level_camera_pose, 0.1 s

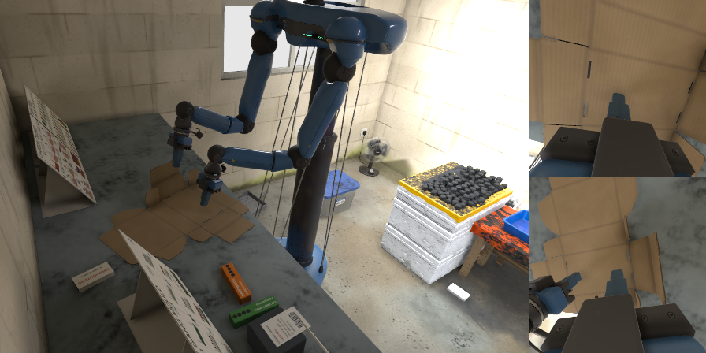R -312 736 1253, -14 94 -32, -79 8 60, 0. L -184 854 1161, -22 97 -8, -79 -13 60, 0. Base. Camera 1739, 4 52 85, 100 -8 0
R422684563486594468421508560000 L454714540478597492421487560000 B500500500

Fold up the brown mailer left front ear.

R429695557496596472421514560000 L463711538480597489421490560000
